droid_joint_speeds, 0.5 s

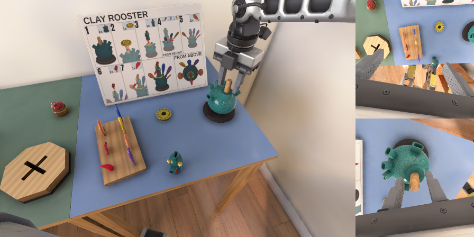R joints 106 2 -126 56 -56 71 -106, 551 -35 130, 0 0 -100, -51 -86 0, 41. L joints 135 50 -107 90 -62 108 -125, 420 275 381, 0 0 -100, 25 -97 0, 110. Torso joints 358. Base. Head 13 50. Camera 115 18 467, 62 15 -77, 23 -97 0

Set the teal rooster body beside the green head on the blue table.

[0.04, 0.01, 0.01, 0.03, 0.01, 0.02, 0.02, 0.99, 0.00, 0.00, 0.00, 0.01, 0.00, 0.00, 0.00, 0.00, 0.000, 0.000, 0.000, 0.000, 0.00, 0.00]
